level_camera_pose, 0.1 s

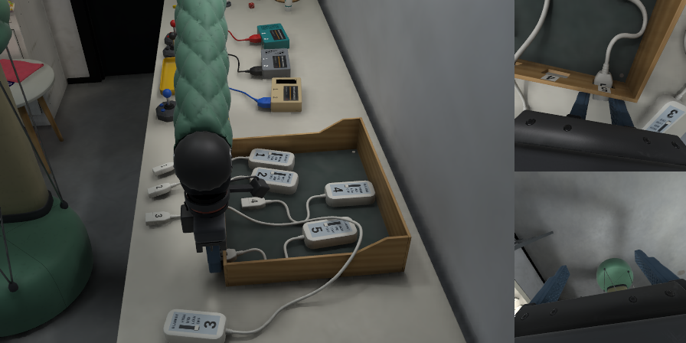R -822 413 478, 0 100 0, -100 0 -8, 110. L -95 692 619, 0 100 0, 9 0 -100, 31. Camera 716, -2 63 77, 100 3 0
R294603369500600500400500492110 L476673405500600500509500400031

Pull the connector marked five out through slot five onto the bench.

R295603369500600500400500492110 L476673405500600500509500400012
